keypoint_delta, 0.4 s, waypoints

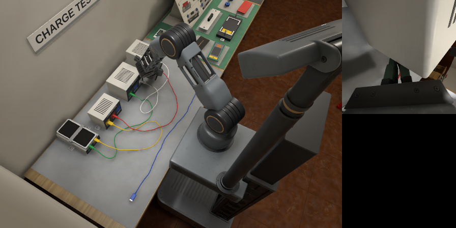R -27 1001 884, 32 74 59, 36 -67 65, 9. Base. Camera 1050, 3 85 52, 100 -4 0

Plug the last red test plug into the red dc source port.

R497499501503494506496506495 B500500500
